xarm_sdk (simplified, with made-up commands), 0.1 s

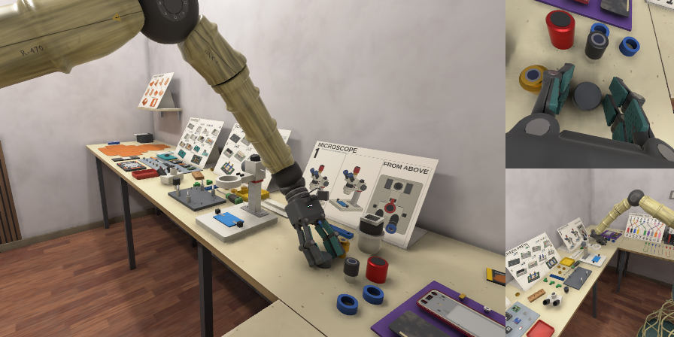R 829 -529 30, -14 -69 -71, -98 21 -1, 56. Base. Camera 299 -826 393, 66 70 -25, 73 -68 2
arm.set_servo_cartesian([829.1, -529.3, 30.4, -179.5, -45.1, -102.3])
arm.set_gripper_position(428)
base.move(0.0, 0.0, 0.0)

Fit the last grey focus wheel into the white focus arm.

arm.set_servo_cartesian([829.3, -529.6, 30.8, -179.5, -45.1, -102.3])
arm.set_gripper_position(215)
